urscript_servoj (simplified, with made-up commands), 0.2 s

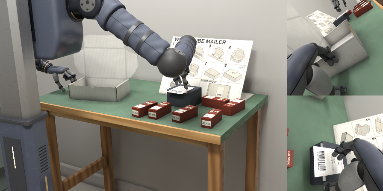R joints -8 56 2 109 69 -55 -41, 464 -372 913, 19 -12 -98, 68 73 4, 60, tips 15 9 125, 23 84 125, 6 85 125, -10 40 66, -21 39 60. L joints 15 37 -14 71 105 -77 -93, 481 253 842, 9 -45 -89, -17 87 -46, 52, tips 15 -13 125, 24 -80 125, 6 -80 125, -9 -40 66, -21 -39 60. Torso joints 781. Base. Camera -1080 -984 1355, 85 44 -28, 45 -89 -4
right: servoj([-0.1465, 0.9736, 0.0267, 1.8979, 1.2086, -0.9514, -0.7080])
right: rq_move(95)
right: set_thumb([0.015, 0.009, 0.125])
right: set_index([0.023, 0.084, 0.125])
right: set_middle([0.006, 0.085, 0.125])
right: set_ring([-0.010, 0.040, 0.066])
right: set_little([-0.021, 0.039, 0.060])
left: servoj([0.2566, 0.6490, -0.2505, 1.2466, 1.8384, -1.3357, -1.6311])
left: rq_move(116)
left: set_thumb([0.015, -0.013, 0.125])
left: set_index([0.024, -0.080, 0.125])
left: set_middle([0.006, -0.080, 0.125])
left: set_ring([-0.009, -0.040, 0.066])
left: set_little([-0.021, -0.039, 0.060])
set_torso([0.781])
set_base([0.000, 0.000, 0.0000])

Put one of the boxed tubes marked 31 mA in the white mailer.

right: servoj([-0.1845, 0.9568, 0.1408, 1.8717, 1.3577, -1.1646, -0.8767])
left: servoj([0.2566, 0.6478, -0.2511, 1.2446, 1.8376, -1.3353, -1.6331])
left: rq_move(114)
left: set_index([0.024, -0.081, 0.125])
left: set_ring([-0.009, -0.040, 0.065])
set_base([0.000, 0.000, -0.0002])
